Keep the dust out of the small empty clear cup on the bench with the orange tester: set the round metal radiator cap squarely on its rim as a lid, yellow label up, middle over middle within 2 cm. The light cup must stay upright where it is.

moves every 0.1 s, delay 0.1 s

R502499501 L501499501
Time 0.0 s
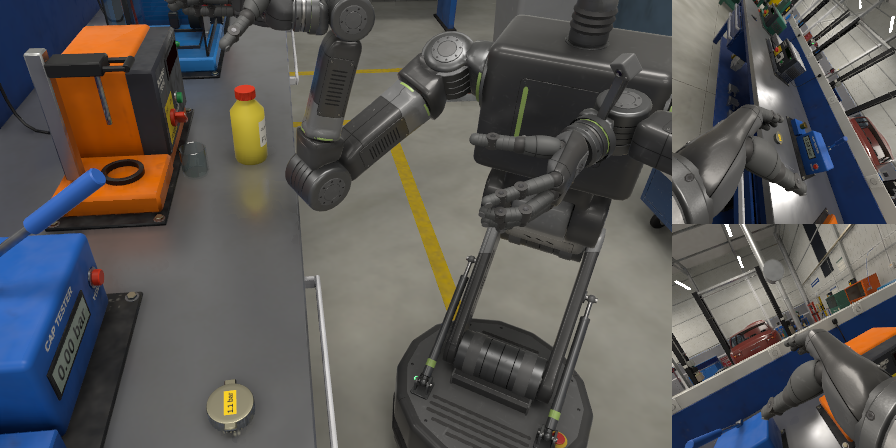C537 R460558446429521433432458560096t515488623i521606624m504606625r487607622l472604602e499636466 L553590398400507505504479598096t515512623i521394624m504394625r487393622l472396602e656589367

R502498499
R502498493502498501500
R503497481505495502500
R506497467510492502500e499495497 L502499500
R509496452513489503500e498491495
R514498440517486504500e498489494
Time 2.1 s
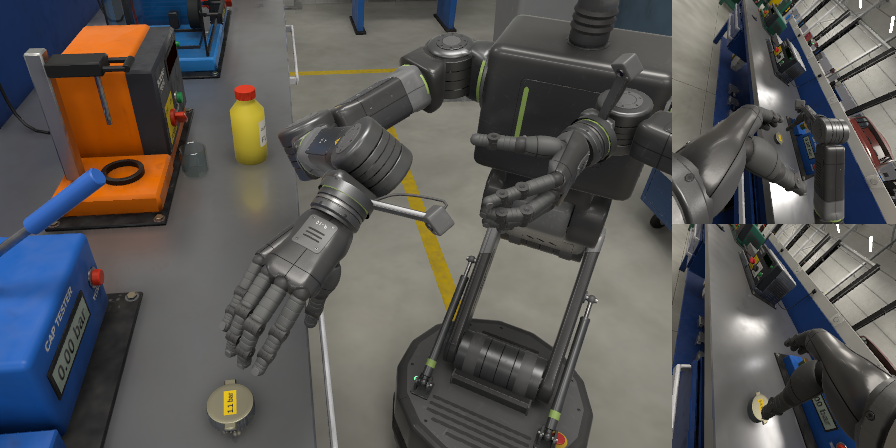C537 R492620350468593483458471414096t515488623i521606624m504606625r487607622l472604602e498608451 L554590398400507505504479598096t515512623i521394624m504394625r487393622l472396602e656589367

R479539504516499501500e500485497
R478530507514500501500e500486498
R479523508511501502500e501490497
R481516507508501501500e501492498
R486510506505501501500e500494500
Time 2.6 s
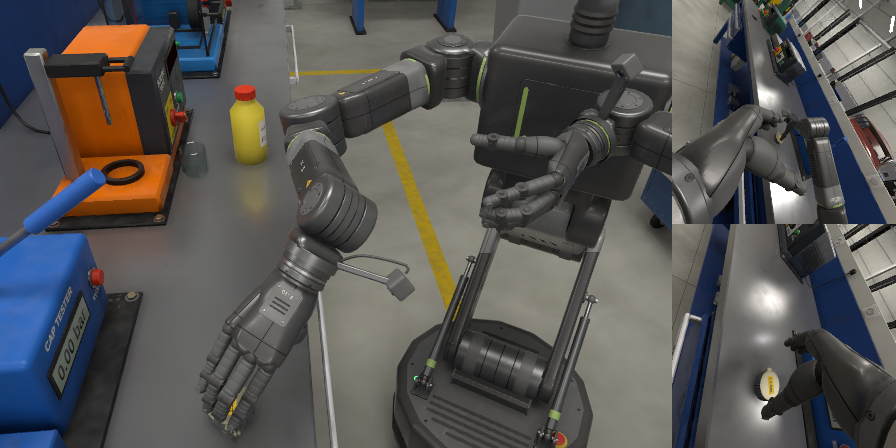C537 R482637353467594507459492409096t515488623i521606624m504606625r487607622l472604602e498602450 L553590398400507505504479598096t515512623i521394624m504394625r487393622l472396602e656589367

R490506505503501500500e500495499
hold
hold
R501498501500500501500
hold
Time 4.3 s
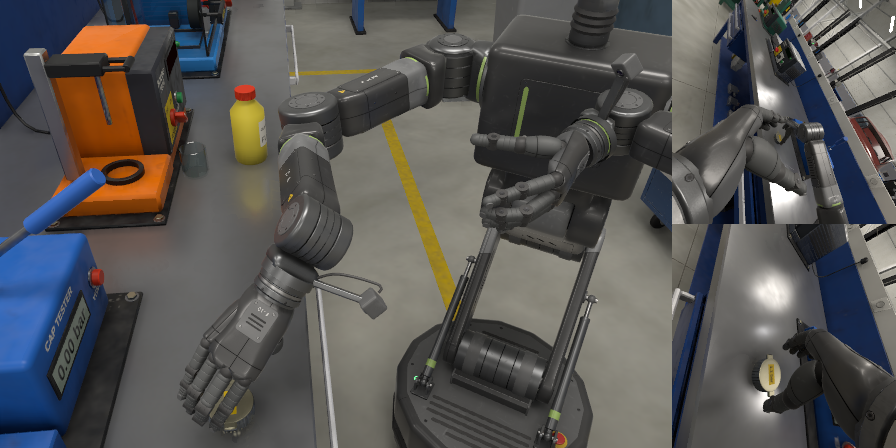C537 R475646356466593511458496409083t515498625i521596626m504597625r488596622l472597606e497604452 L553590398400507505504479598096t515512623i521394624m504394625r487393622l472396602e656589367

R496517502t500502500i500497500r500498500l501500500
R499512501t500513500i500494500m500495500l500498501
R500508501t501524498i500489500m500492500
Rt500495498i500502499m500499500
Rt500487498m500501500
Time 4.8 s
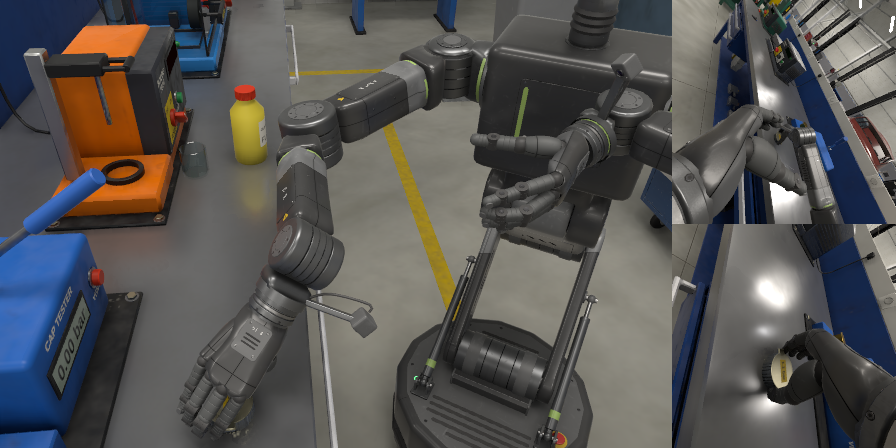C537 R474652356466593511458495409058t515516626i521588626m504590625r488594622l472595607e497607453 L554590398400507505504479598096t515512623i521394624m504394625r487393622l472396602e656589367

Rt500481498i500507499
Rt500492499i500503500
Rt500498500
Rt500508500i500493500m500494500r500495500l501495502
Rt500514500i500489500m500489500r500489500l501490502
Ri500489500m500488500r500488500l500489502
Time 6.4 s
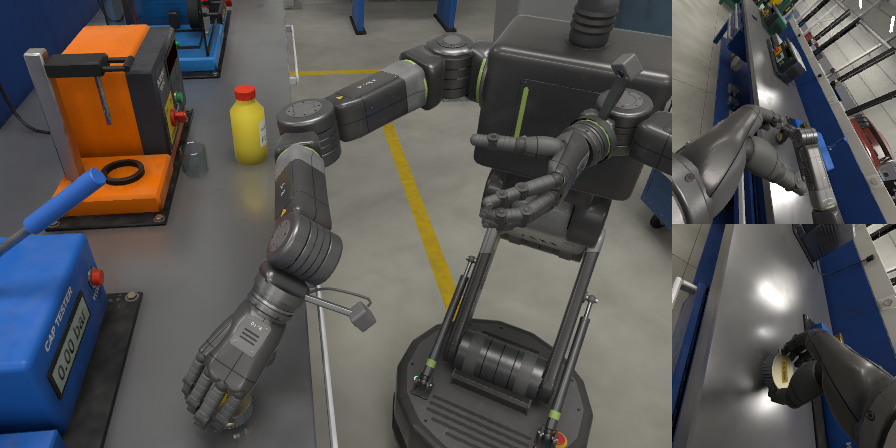C537 R473648358466593510461496408053t515514624i521582625m504582625r488576622l473578610e494605456 L553590398400507505504479598096t515512623i521394624m504394625r487393622l472396602e656589367

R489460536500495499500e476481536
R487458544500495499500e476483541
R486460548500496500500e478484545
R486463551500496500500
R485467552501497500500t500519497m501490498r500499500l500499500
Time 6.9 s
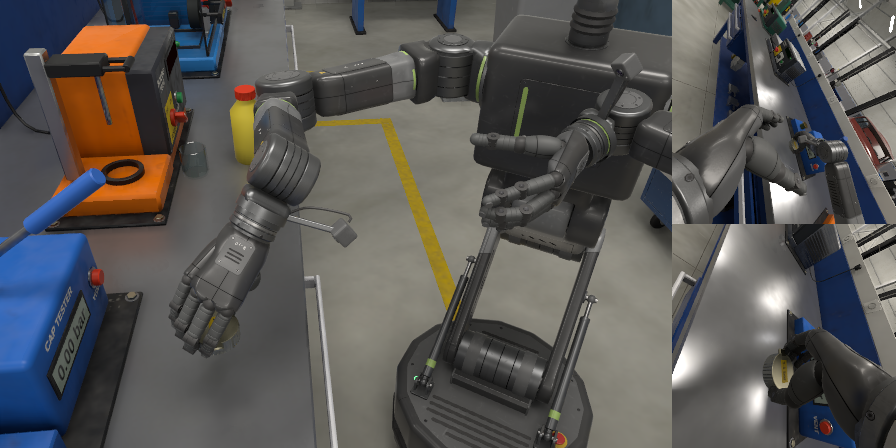C537 R467630377465593507468495405039t516523623i521575625m504578625r488576622l473578610e483598476 L553590398400507505504479598096t515512623i521394624m504394625r487393622l472396602e656589367

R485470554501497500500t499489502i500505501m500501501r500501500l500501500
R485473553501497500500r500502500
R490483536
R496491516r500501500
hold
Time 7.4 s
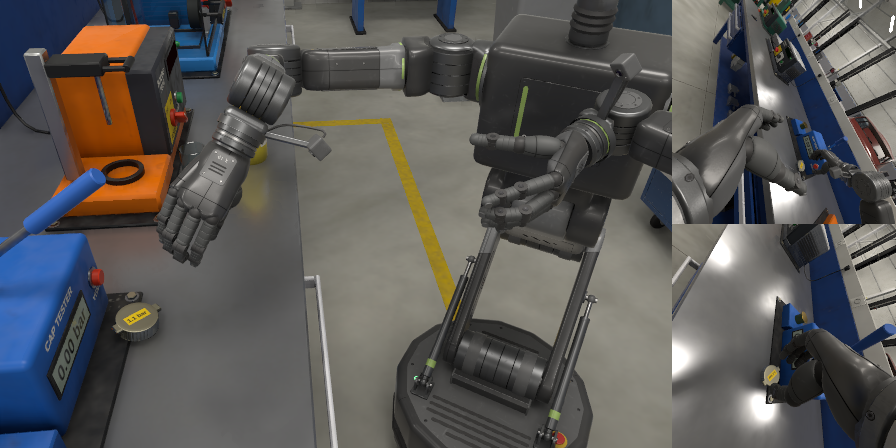C537 R461618399465593506472496404045t515517624i521577625m504577625r488577622l473579610e479595494 L553590398400507505504479598096t515512623i521394624m504394625r487393622l472396602e656589367

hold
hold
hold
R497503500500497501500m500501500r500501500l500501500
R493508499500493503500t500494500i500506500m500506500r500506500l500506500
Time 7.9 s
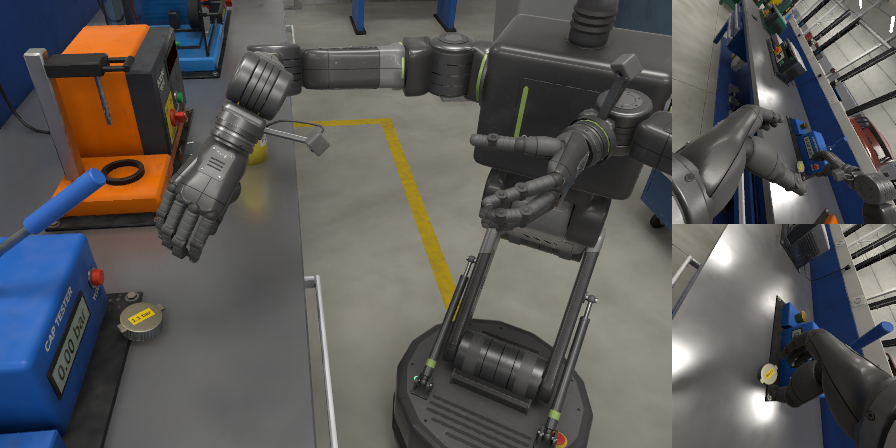C537 R461618399465593506473496404045t515517624i521577625m504577625r488577622l473579610e479595494 L553590398400507505504479598096t515512623i521394624m504394625r487393622l472396602e656589367

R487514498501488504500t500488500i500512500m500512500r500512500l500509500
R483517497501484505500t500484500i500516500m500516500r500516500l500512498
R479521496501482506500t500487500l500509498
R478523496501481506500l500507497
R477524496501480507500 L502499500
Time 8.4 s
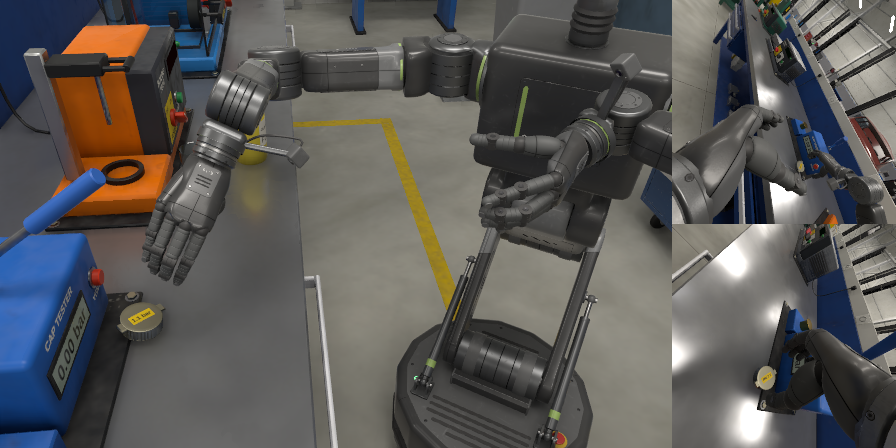C537 R452627397457590499496497400078t515500625i521593625m504593626r488594622l472593608e479599497 L553590398400507505504479598096t515512623i521394624m504394625r487393622l472396602e656589367

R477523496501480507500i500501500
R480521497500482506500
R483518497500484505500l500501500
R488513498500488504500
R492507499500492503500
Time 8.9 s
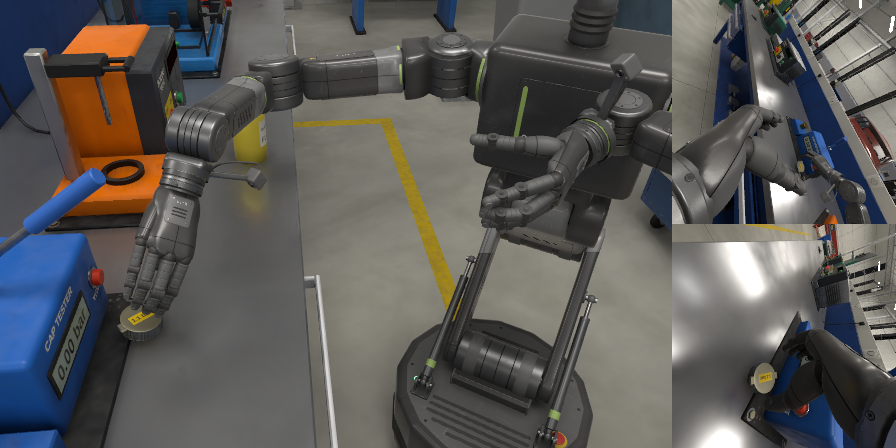C537 R441638394451586486526499403081t515499625i521595625m504594626r488595622l472596606e479604497 L553590398400507505504479598096t515512623i521394624m504394625r487393622l472396602e656589367

R497503499500496502500
hold
hold
hold
R499503500t500502500i500498500m500498500r500498500
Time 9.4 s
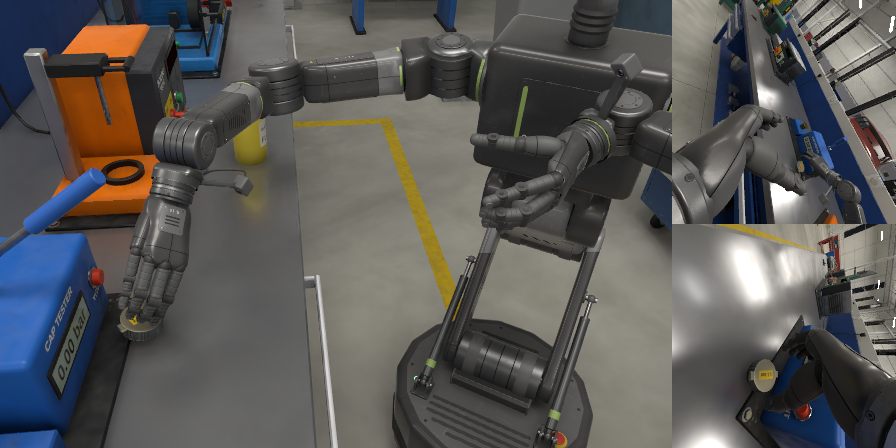C537 R440639394450585483531500405081t515499625i521595625m504594626r488595622l472596606e479604497 L553590398400507505504479598096t515512623i521394624m504394625r487393622l472396602e656589367

R496509499501500500500i500499500m500499500l500498501
R494518498t500509501i500496501m500498500
R493522498t500501500i500499500m501500500l500498501
R494521499t500507500i500496500m500498499
R497515500t500497499i500501499m500499499
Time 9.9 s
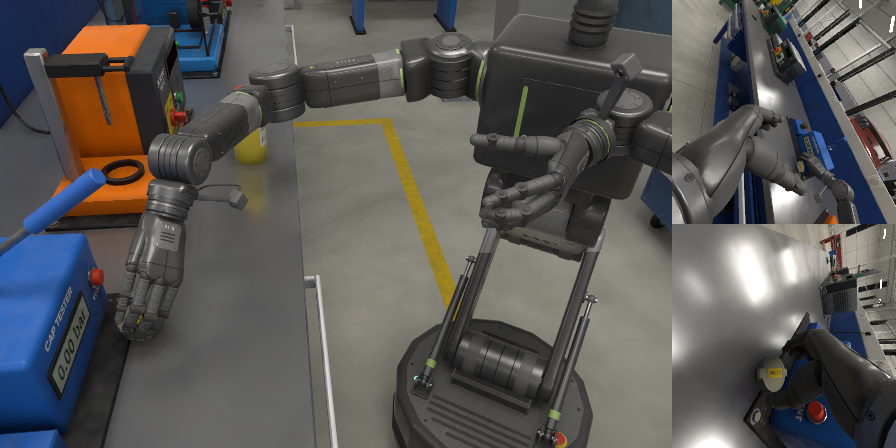C537 R436648393450585484531501405073t515504625i521591626m504592625r488593622l472594607e480607494 L553590398400507505503479598096t515512623i521394624m504394625r487393622l472396602e656589367

R499510500t500503500i500499500m500498500
R500506500t500496500i500502500m500501501e500499498
R500503500
Rm500501500
hold
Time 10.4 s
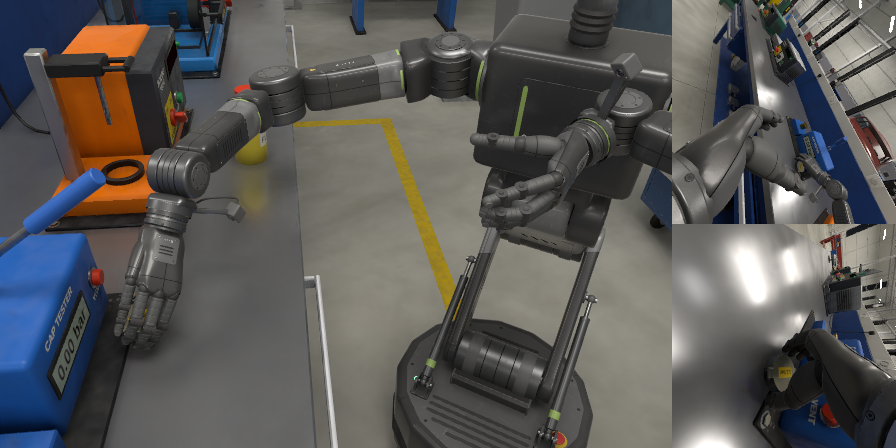C537 R436652393450585484531501405075t515502625i521592626m504592626r488593622l472594607e480608494 L553590398400507505504479598096t515512623i521394624m504394625r487393622l472396602e656589367

hold
Rt500501500i500498500m500497500r500498500l500498501
Rt500506500i500493500m500492500r500492500l500492502
Rt500510500i500489500m500488500r500488500l500489502
Rt500510500i500489500m500488500r500488500l500489501
Rt500509500i500491500m500495500r500495500l500496500
Rt500497500m500499500r500495500l500497499
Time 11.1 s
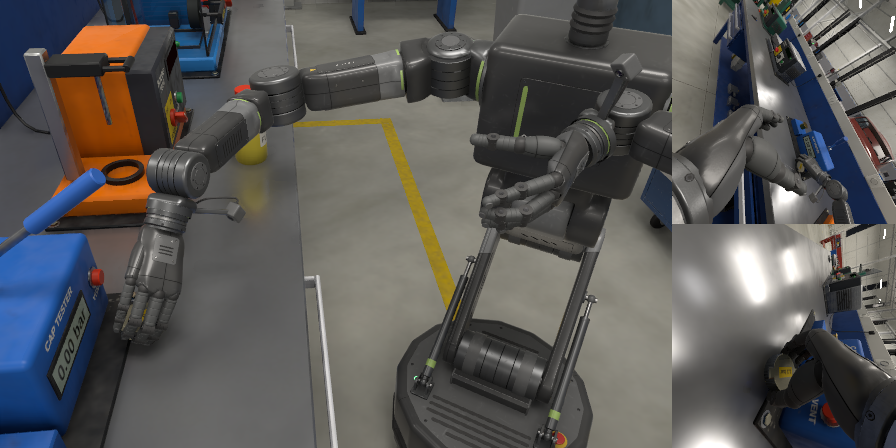C537 R436652393450585484531500405056t515510625i521581626m504581626r488580622l472581610e480608494 L553590398400507505504479598096t515512623i521394624m504394625r487393622l472396602e656589367

Rt500503500i500498500m500499500r500496500l500497500
Rt501513499i500494499m500496499
Rt502525497i500491499m500494499l500498500
Rt502524496i500489498m500493498
Rt501525495i500485498m500490498r500498500l500498500
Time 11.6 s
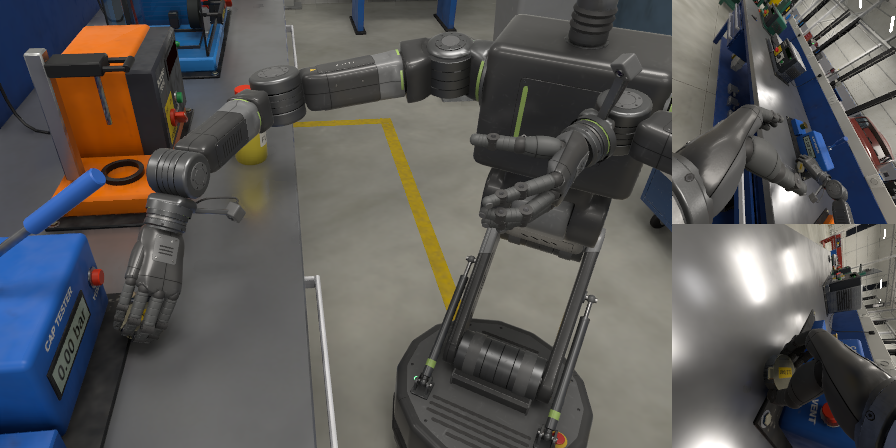C537 R436652393450585484531500405053t515512625i521580626m504580625r488576622l472578609e480608494 L553590398400507505504479598096t515512623i521394624m504394625r487393622l472396602e656589367

Ri500484498m500489498r500496500l500496500
hold
Rt501524496
hold
hold
R503492501
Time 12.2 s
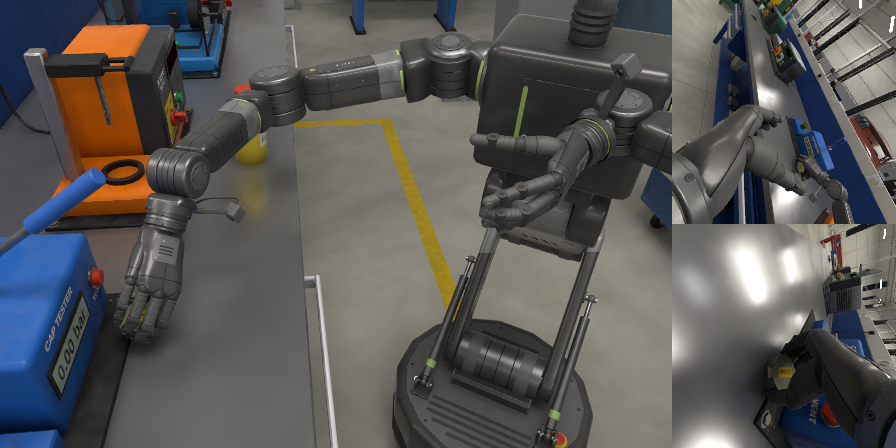C537 R436652393450585484531500405053t516512624i521579626m504579625r488573622l472574609e480608494 L553590398400507505504479598096t515512623i521394624m504394625r487393622l472396602e656589367

R505485501500501499500
R508473502500503499500
R510464503500504499500
R511453507500505498500
R510445511500506498500
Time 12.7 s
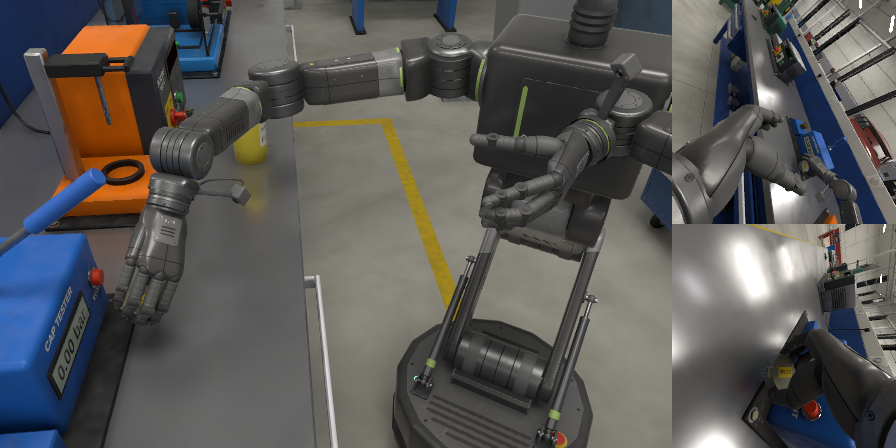C537 R439639394451586487527500404053t516512624i521579626m504579625r488573622l472574609e479603496 L553590398400507505504479598096t515512623i521394624m504394625r487393622l472396602e656589367

R507442519499507498500
R505444526499507498500
R502451537500507497500
R500458544500507497500e500485530
R498468551500507497500
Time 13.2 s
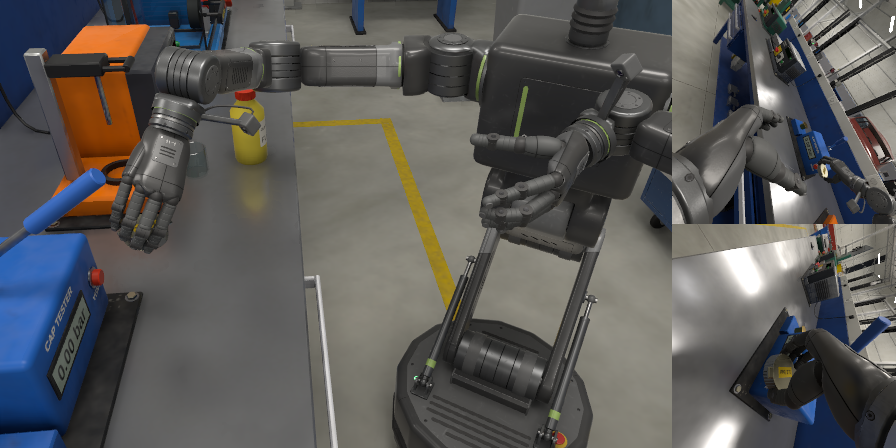C537 R440614408454588491515498401053t516512624i521579626m504579625r488573622l472574609e479596506 L553590398400507505504479598096t515512623i521394624m504394625r487393622l472396602e656589367

R497476555500507497500
R497485558500506497500
R496491560500505498500
R496497560500505498500
R496502560500505498500
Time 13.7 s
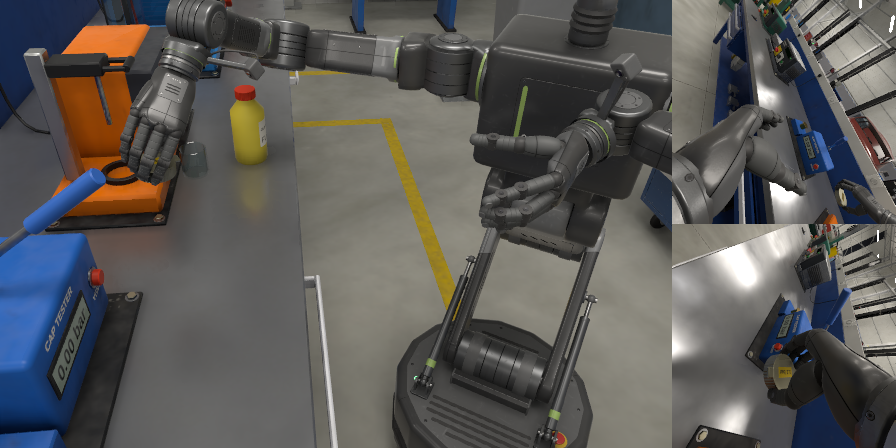C537 R438608437456590495505497400053t516512624i521579626m504579625r488573622l472574609e483595528 L553590398400507505504479598096t515512623i521394624m504394625r487393622l472396602e656589367

R496506560500505498500
R496508560500505498500t500525496i499485498m501491498
R496511558500504498500
R496514559500504498500e527502543
R496517558500505498500e529505540
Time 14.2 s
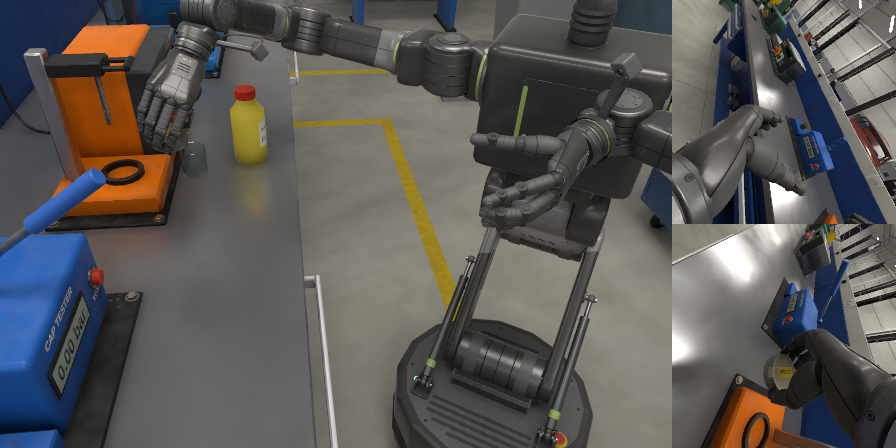C537 R436613466459591498497497400053t515512624i521579626m504579625r488573622l472574609e494595551 L553590398400507505504479598096t515512623i521394624m504394625r487393622l472396602e656589367

R497519556500505498500e529505535
R497522555500505498500
R497523553500505498500
R497522548500505498500
R498521539500505498500
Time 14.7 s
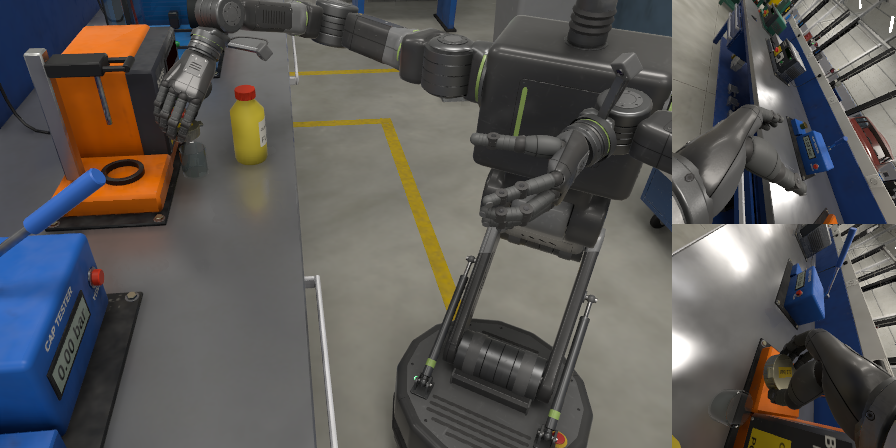C537 R434624492462592501489496401053t515512624i521579626m504579625r488573622l472574609e509596566 L554590398400507505504479598096t515512623i521394624m504394625r487393622l472396602e656589367

R498519529500504498500
R499516520500504499500
R500512511501503499500
R501508505501503499500
R501504501
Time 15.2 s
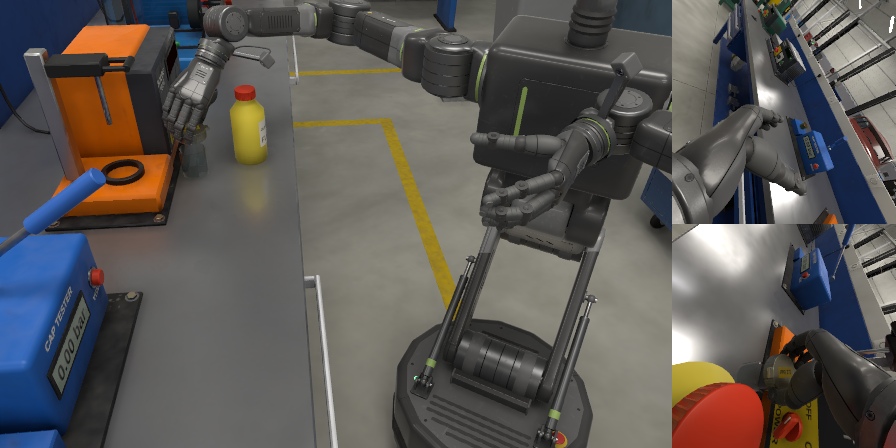C537 R434632502464593503482496402053t515512624i521579626m504579625r488573622l472574609e514597570 L554590398400507505504479598096t515512623i521394624m504394625r487393622l472396602e656589367

hold
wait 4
R500498498
hold
R500499498
hold
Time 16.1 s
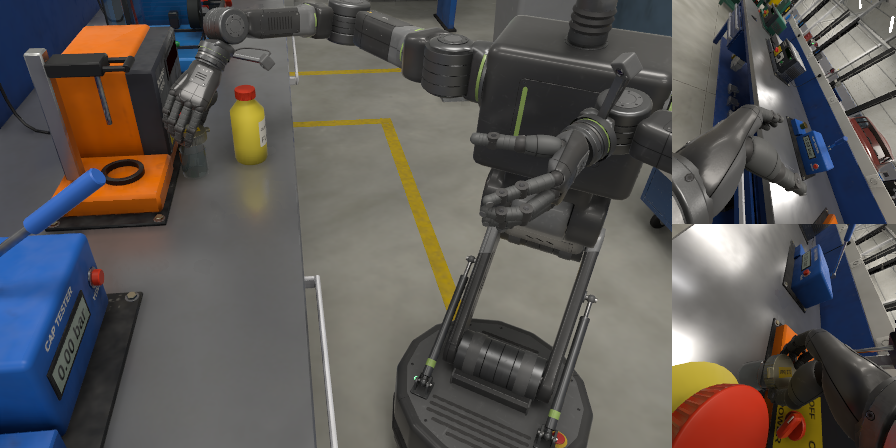C537 R434632502464593504482497402053t515512624i521579626m504579625r488573622l472574609e514597570 L554590398400507505504479598096t515512623i521394624m504394625r487393622l472396602e656589367

hold
R501498499
R500499499
R499501500
R499505500
R499506500
R500507500
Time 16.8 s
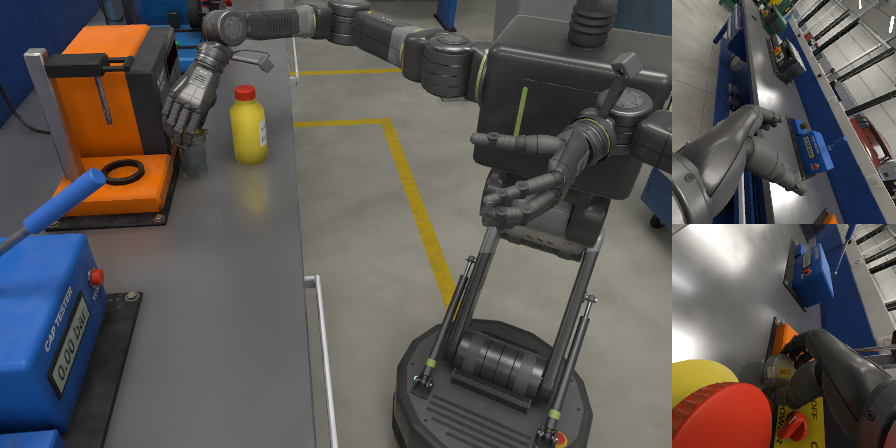C537 R433634502464593504482497402053t515512624i521579626m504579625r488573622l472574609e513597570 L554590398400507505504479598096t515512623i521394624m504394625r487393622l472396602e656589367

R500508500
R501507499
R501505499
R501503499
hold
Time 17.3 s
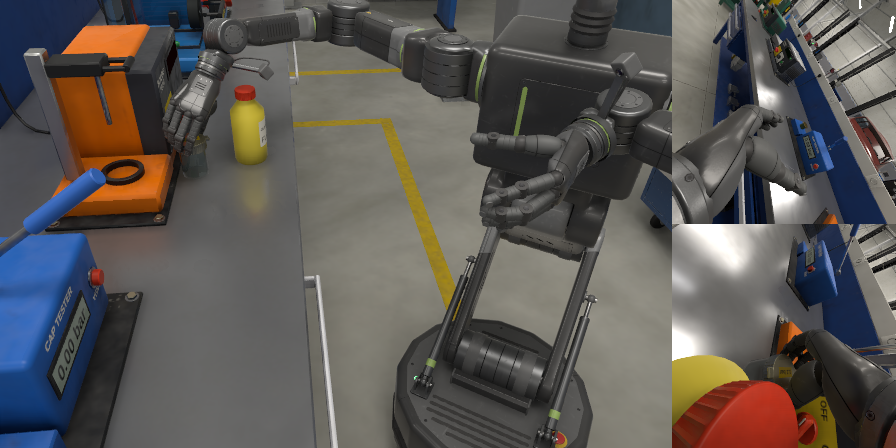C537 R433638502464593504482497402053t515512624i521579626m504579625r488573622l472574609e514597570 L554590398400507505504479598096t515512623i521394624m504394625r487393622l472396602e656589367

hold
Rt501518498i499489499m500493499r500497499
Rt500506500i500496500m500498500r500499500
Rt500499500i500501500m500501500r500501500l500501500
Rt500499500i500501500m500501500r500502500l500502500
Rt500499500i500502500m500502500r500503500l500503500
Rt500498500i500502500m500502500r500504500l500503500
Rt500495500i500506500m500506500r500508500l500507500
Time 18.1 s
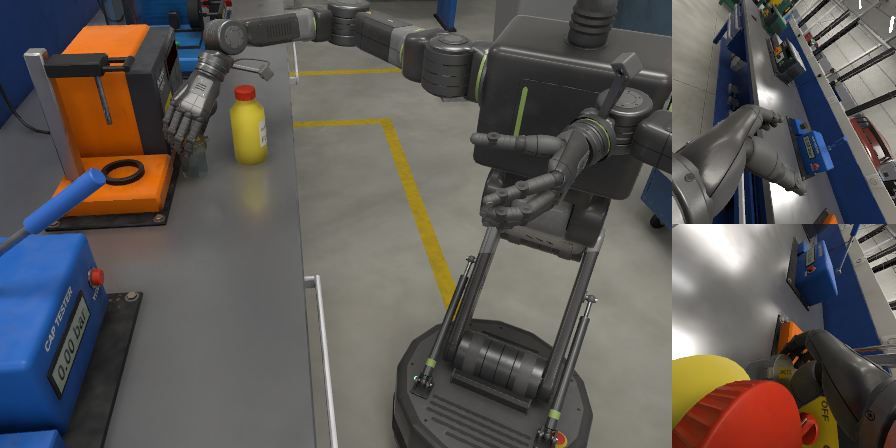C537 R433638502464593503482497402058t515509625i521582626m504582626r487575622l472576609e514597570 L554590398400507505504479598096t515512623i521394624m504394625r487393622l472396602e656589367

Rt500491500i500510500m500510500r500516500l500517498
Ri500510500m500511500r500517500l500517498
Rr500512500
hold
hold
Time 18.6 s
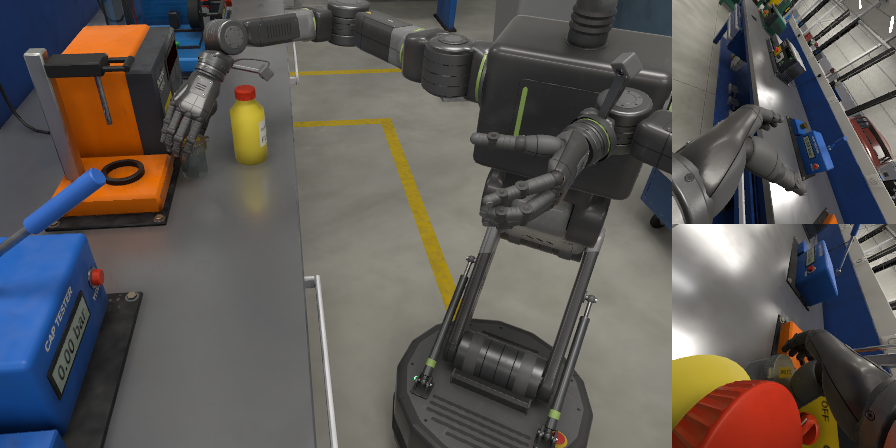C537 R433638502464593504482497402079t515500625i521593626m504594626r487594622l472595607e514597570 L554590398400507505504479598096t515512623i521394624m504394625r487393622l472396602e656589367

R501498499
R501494499
R501488499
R501480500
R501472499e497501498
R501462499
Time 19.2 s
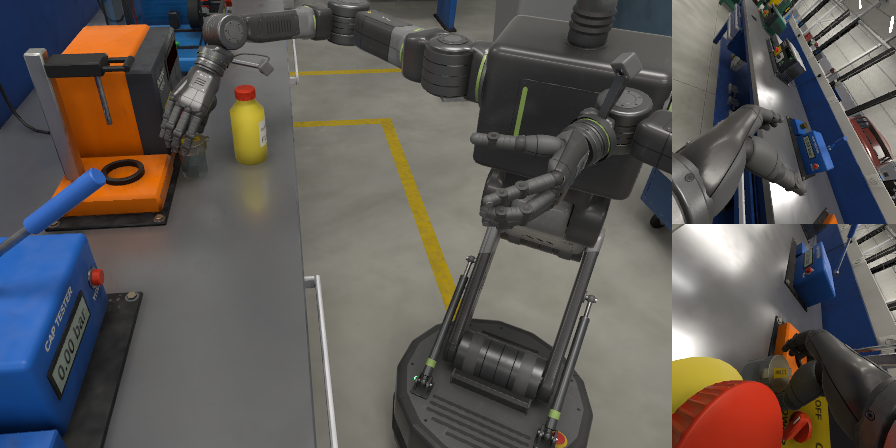C537 R433633503464593504482497402079t515500624i521593626m504594626r487594622l472595607e513597570 L554590398400507505504479598096t515512623i521394624m504394625r487393622l472396602e656589367

R502455498
R503459499
R505468498500500500500
R504479498
R503486498
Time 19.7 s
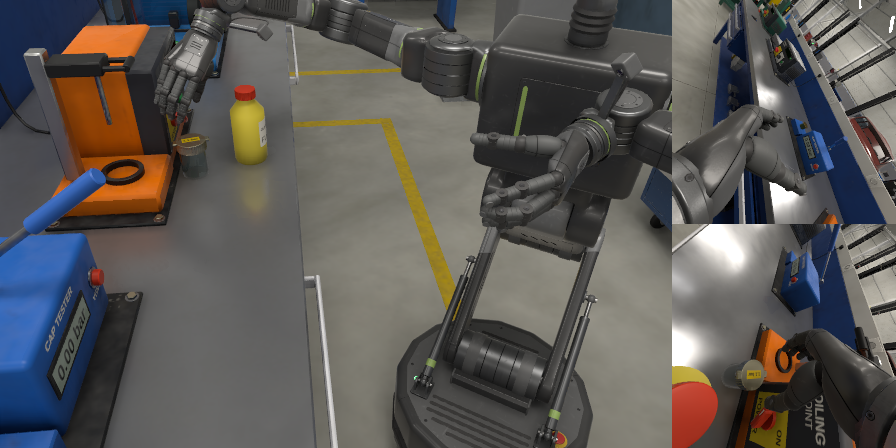C537 R434615502464593503482496402079t515500624i521593626m504594626r487594622l472595607e511595568 L554590398400507505504479598096t515512623i521394624m504394625r487393622l472396602e656589367

R502492499
hold
hold
hold
hold
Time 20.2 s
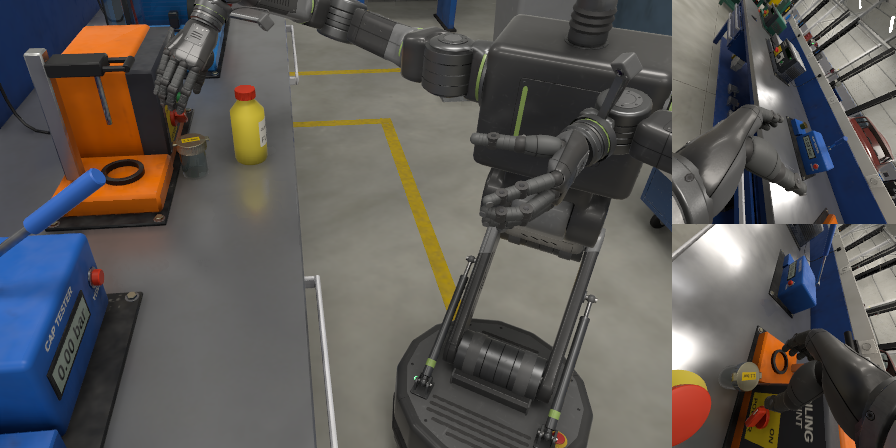C537 R435613502464593503482496402079t515500624i521593626m504594626r487594622l472595607e510595568 L554590398400507505504479598096t515512623i521394624m504394625r487393622l472396602e656589367

hold
hold
hold
hold
hold
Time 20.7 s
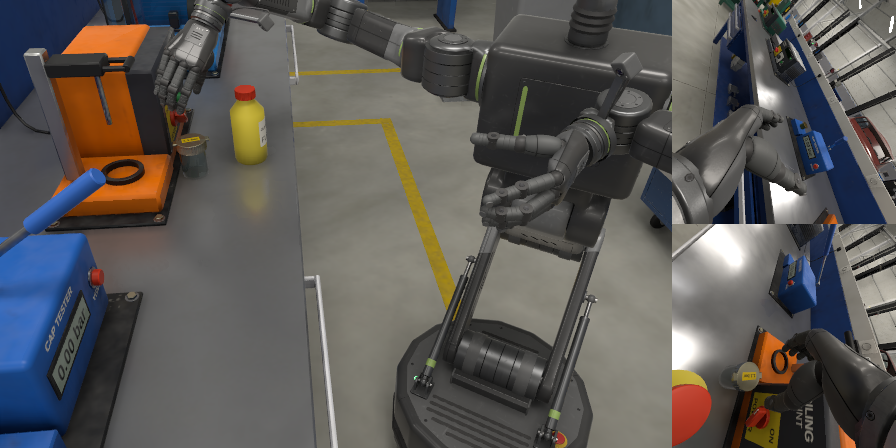C537 R435613502464593503482496402079t515500624i521593626m504594626r487594622l472595607e510595568 L554590398400507505504479598096t515512623i521394624m504394625r487393622l472396602e656589367

done
